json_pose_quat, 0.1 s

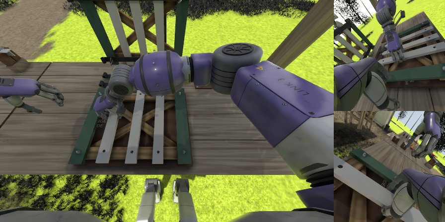R 357 234 900, -1 1 -100, -1 100 1, 35, tips 15 23 124, 21 72 125, 4 72 125, -12 72 121. L 352 430 990, 0 0 -100, -50 87 0, 55, tips 15 -12 125, 21 -81 126, 4 -82 126, -12 -82 122. Base. Head 0 60. Camera 138 0 1333, 50 0 -87, 0 -100 0
{"right": {"position": [0.357, 0.234, 0.900], "rotation": [0.007, 0.006, -1.000, -0.003], "gripper": 0.035, "thumb": [0.015, 0.023, 0.124], "index": [0.021, 0.072, 0.125], "middle": [0.004, 0.072, 0.125], "ring": [-0.012, 0.072, 0.121]}, "left": {"position": [0.352, 0.430, 0.990], "rotation": [0.000, 0.257, -0.966, 0.002], "gripper": 0.055, "thumb": [0.015, -0.012, 0.125], "index": [0.021, -0.081, 0.126], "middle": [0.004, -0.082, 0.126], "ring": [-0.012, -0.082, 0.122]}, "base": [0.000, 0.000, 0.000], "head": [0.002, 1.052]}

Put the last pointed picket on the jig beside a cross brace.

{"right": {"position": [0.356, 0.234, 0.895], "gripper": 0.020, "thumb": [0.015, 0.047, 0.117], "index": [0.021, 0.058, 0.122], "middle": [0.004, 0.066, 0.123], "ring": [-0.012, 0.068, 0.121]}, "left": {"thumb": [0.015, -0.011, 0.125], "index": [0.021, -0.082, 0.126], "ring": [-0.012, -0.083, 0.122]}, "head": [0.002, 1.049]}
